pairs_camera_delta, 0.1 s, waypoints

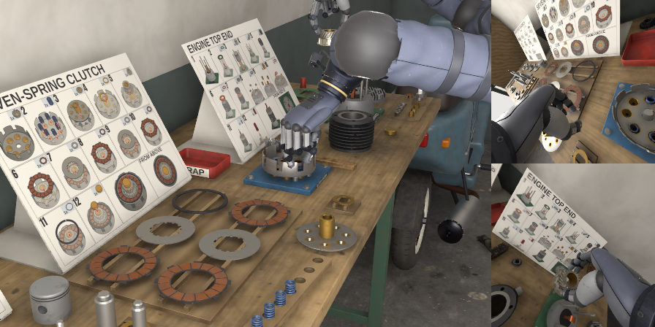R 211 -337 1551, 0 93 37, -93 -13 34, 38, tips 15 19 124, 24 72 125, 6 73 125, -10 43 56, -22 42 51. L 104 -8 1192, 0 92 38, 89 -18 43, 10, tips 15 -29 124, 15 -65 126, 6 -43 72, -10 -41 66, -21 -39 59. Base. Camera 532, 0 -93 -37

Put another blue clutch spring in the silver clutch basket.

R: position x=+0 y=-1 z=+0 rotation rx=-0.1 ry=-0.3 rz=+0.0 grip=-15 thumb thumb_x=+2 thumb_y=+29 thumb_z=-8 index index_x=-2 index_y=-14 index_z=-3 middle middle_x=+0 middle_y=-14 middle_z=-4 ring ring_x=+0 ring_y=-1 ring_z=+0 little little_x=+1 little_y=-2 little_z=+2 | L: position x=-5 y=+22 z=-45 rotation rx=-0.2 ry=+0.4 rz=+0.1 grip=-1 thumb thumb_x=+0 thumb_y=+0 thumb_z=+0 index index_x=+0 index_y=+0 index_z=+0 middle middle_x=+0 middle_y=+0 middle_z=+1 ring ring_x=+0 ring_y=+0 ring_z=+0 little little_x=+0 little_y=+0 little_z=-1 | base forward=+0 left=+0 turn_left=+0.0
